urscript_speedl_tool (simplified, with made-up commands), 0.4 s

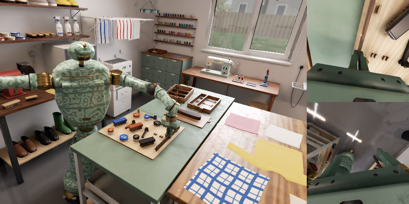R -831 583 807, 0 100 -1, -98 0 -17, 110. L 146 709 1027, 1 100 0, -84 0 54, 5. Base. Camera 757, 3 42 91, 100 -7 0

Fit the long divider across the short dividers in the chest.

right: speedl(in_tool([0.000, 0.000, 0.000, 0.00, 0.00, 0.00]), a=5)
right: rq_move(0)
left: speedl(in_tool([-0.157, 0.036, -0.142, -0.01, 0.00, 0.32]), a=5)
left: rq_move(255)
set_base([0.000, 0.000, 0.000])
